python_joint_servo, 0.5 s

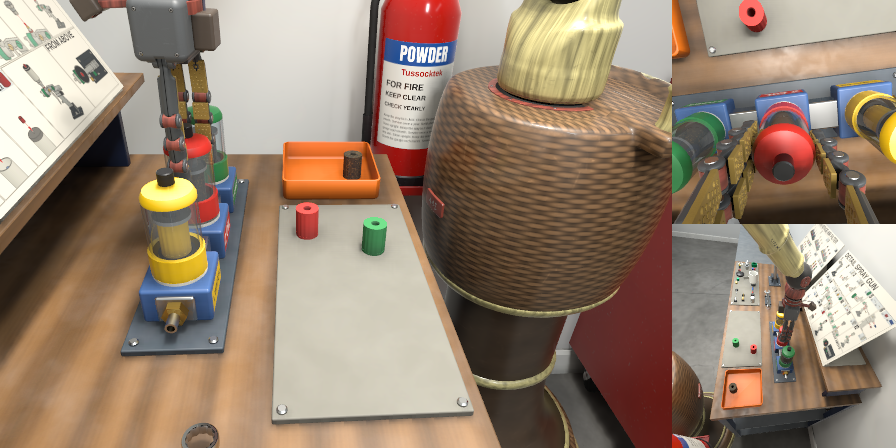R joints -11 16 30 90 0 44 -153, 592 108 989, 0 0 -100, 28 96 0, 52. Torso joints 267. Camera 580 672 1242, -25 -81 -53, -96 27 3
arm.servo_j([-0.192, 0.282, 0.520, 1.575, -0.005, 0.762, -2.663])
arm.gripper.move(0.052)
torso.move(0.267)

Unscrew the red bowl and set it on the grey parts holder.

arm.servo_j([-0.191, 0.303, 0.475, 1.610, -0.001, 0.745, -2.552])
arm.gripper.move(0.067)
